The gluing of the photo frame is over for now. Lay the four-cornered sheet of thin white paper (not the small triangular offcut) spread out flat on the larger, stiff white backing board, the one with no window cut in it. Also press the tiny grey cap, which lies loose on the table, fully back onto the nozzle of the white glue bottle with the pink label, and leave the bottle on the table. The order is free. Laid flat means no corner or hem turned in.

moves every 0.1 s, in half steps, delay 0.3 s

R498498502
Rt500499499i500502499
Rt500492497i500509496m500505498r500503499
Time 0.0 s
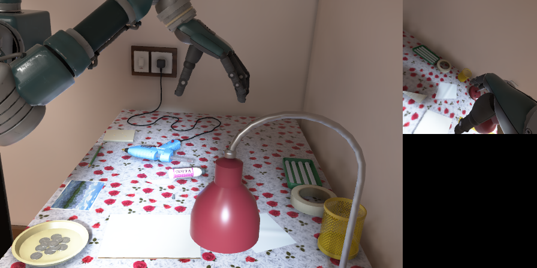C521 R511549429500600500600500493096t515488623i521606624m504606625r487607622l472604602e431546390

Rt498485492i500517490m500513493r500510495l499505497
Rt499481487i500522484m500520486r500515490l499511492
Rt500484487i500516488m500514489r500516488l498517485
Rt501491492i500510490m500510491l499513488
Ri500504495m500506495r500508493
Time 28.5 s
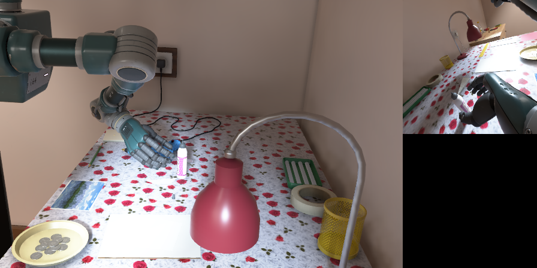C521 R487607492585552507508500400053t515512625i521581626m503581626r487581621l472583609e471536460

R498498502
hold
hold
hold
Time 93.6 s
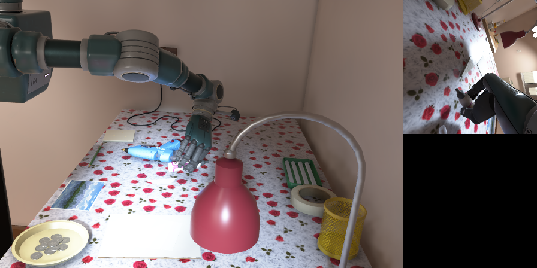C521 R503621493455589491520500402019t515521625i522554627m504558624r487554623l473552609e471541465

R500498500
hold
hold
R498502502
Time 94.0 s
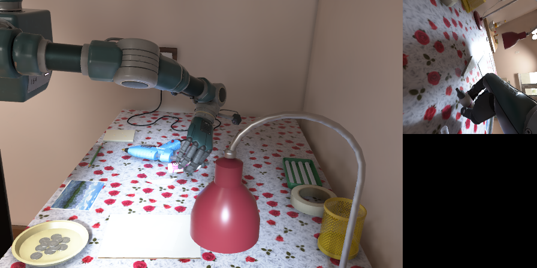C521 R503621493454588491520500402019t516522625i522554627m504558624r487554623l473552609e471544465

R498506502e500516502
R498508502e498520498
R498508500e498524496
R498506500r501495497e500522500
R498508500e498518500
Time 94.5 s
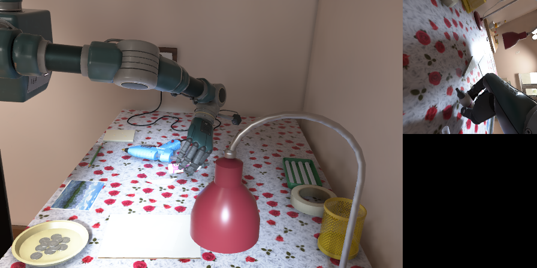C521 R503622493454588491520500402019t516522625i522554627m504558624r487554623l473552609e471546465

R498508502e498516502
R498506502e498518500
R498498502t500528491r500496498e500502502
Rt501529491i499492497e500498502
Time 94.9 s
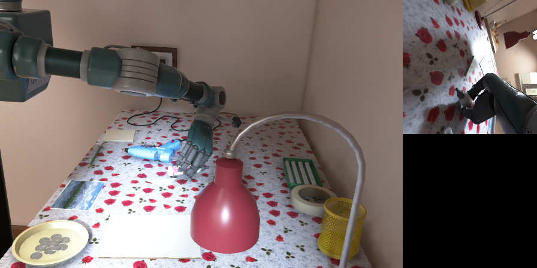C521 R503624493454588490520500402019t516522625i521554627m504558624r488554622l473552609e470550464

hold
Rt501529491
hold
hold
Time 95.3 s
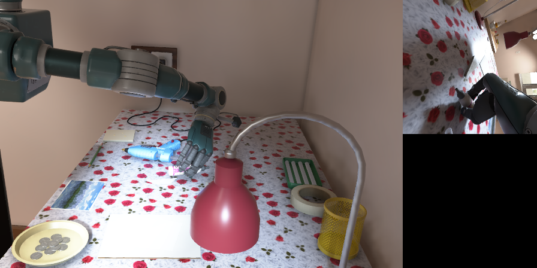C521 R503624493454588491520500402019t515522625i521554627m504558624r487554622l473552609e470550464

Rt501525493r501496498
Rt500511498i500497499m500499500r501498499
Rt500499500i500501500m500501500r500501500
Rl500501500
Rt500500499i500503501m500502500r500502500l500503500
Rt501500499i500506501m500503500r500503500l500504500
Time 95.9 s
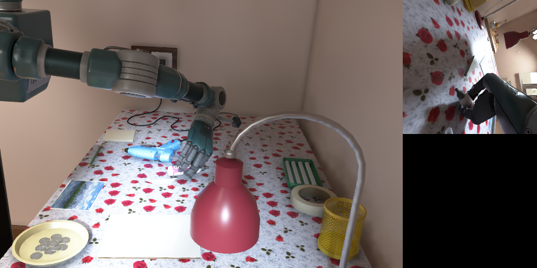C521 R503624493454588491520500402021t515520625i521554627m504558624r487555622l473552609e470550464

Rt501498499i500507500m500505500r500505500l500506500
Rt500495500i500516498m500511501r500510499l499514500
Rt500492500i500524496m500516501r501514500l498520500
Rt500489500i500522497m500517501r501517500l499519501
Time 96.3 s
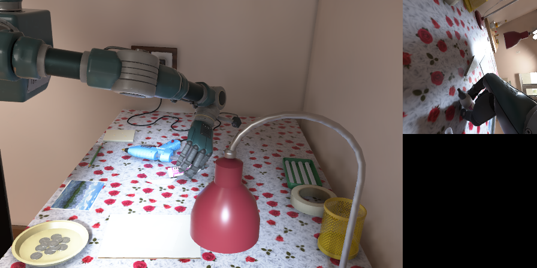C521 R503623493454588491520500402028t515517624i521558627m504563624r487559622l473558609e470550464

Rt500491500i500516500m500514501r500519500l500518500
Rt500496500i500507501l502511499
Rt500501500i500502501
Rt500503501
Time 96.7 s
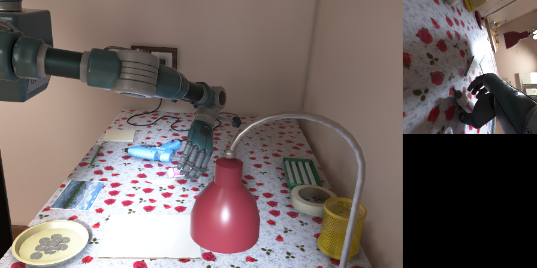C521 R503624493454588491520500402060t515507624i521583624m504581625r488578622l471581610e470550464

Rt500503500l500501500
hold
hold
hold
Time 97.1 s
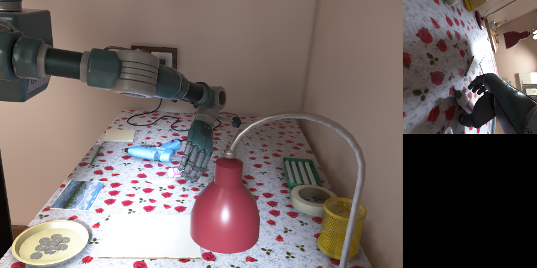C521 R503624493454588491520500402060t515509624i521585625m504585626r487585621l473587609e470550464

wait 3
R502488502e498508498
R508472504
R514450505
R518432505e504450512
R518422505e503432516
R516420505e501428522
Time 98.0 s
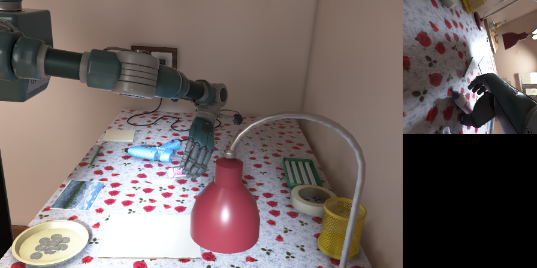C521 R505619493454588491520500402060t515509624i521585625m504585626r487585621l473587609e470549464

R512430504e497442516
R508442502e497452516
R504460502e498470512
R502476502e498482510
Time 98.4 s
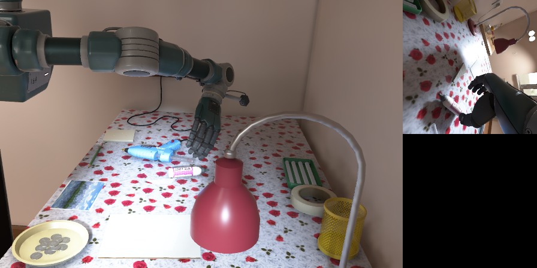C521 R509602494454588491520500402060t515509624i521585625m504585626r487585621l473587609e471535467

R500490502
hold
R498498500
hold
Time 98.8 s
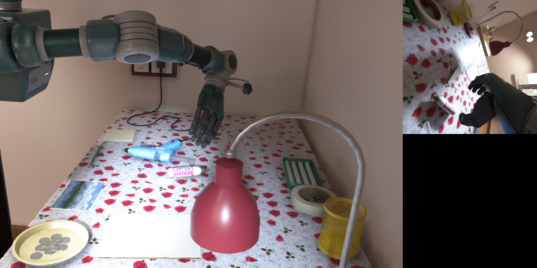C521 R509598495454588491520500402060t515509624i521585625m504585626r487585621l473587609e470530468

hold
hold
hold
hold
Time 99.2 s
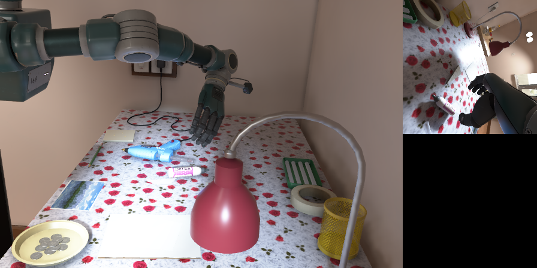C521 R509598494454588491520500402060t515509624i521585625m504585626r487585621l473587609e470530468

hold
hold
hold
hold
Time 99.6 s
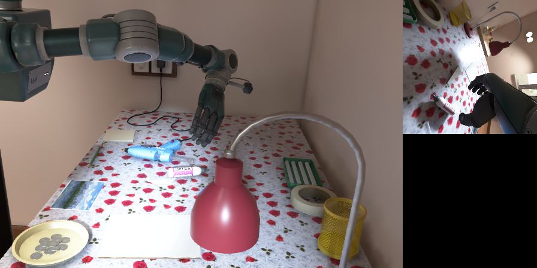C521 R509598494454588491520500402060t515509624i521585625m504585626r487585621l473587609e470530468

done
